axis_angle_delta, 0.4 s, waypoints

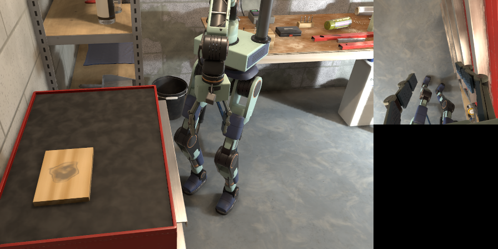R 553 282 177, 0 0 -100, 71 -70 0, 90. Camera 1336 756 882, -65 -46 -60, -60 80 3

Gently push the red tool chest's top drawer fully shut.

done
